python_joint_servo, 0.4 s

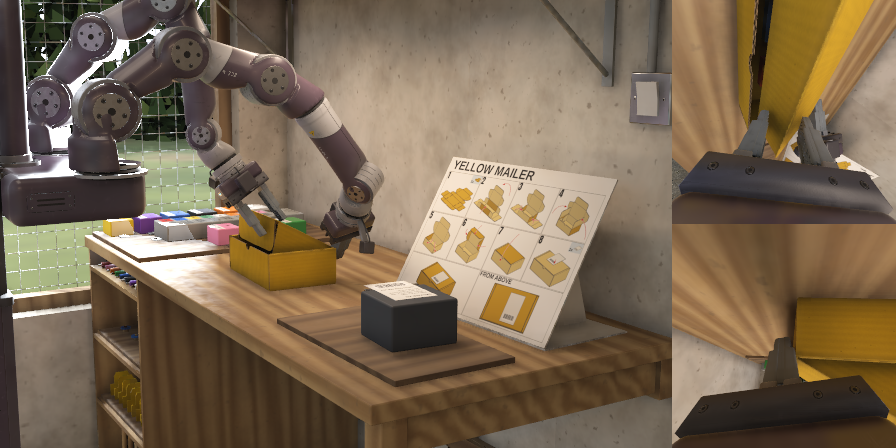R joints 6 55 39 49 60 53 -147, 559 -88 915, 11 68 -72, -98 -4 -19, 0. L joints -33 37 14 123 3 -30 -63, 428 -45 978, 50 -30 -81, 85 3 52, 43. Torso joints 802. Base. Camera -375 -1799 1316, 47 86 -17, 88 -48 0
right.servo_j([0.108, 0.952, 0.686, 0.858, 1.042, 0.927, -2.571])
right.gripper.move(0.000)
left.servo_j([-0.581, 0.648, 0.241, 2.149, 0.052, -0.526, -1.102])
left.gripper.move(0.043)
torso.move(0.802)
base.move(0.000, 0.000, 0.000)

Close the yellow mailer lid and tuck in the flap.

right.servo_j([0.106, 0.951, 0.691, 0.861, 1.046, 0.925, -2.576])
left.servo_j([-0.699, 0.710, 0.279, 2.139, 0.387, -0.694, -1.312])
left.gripper.move(0.042)
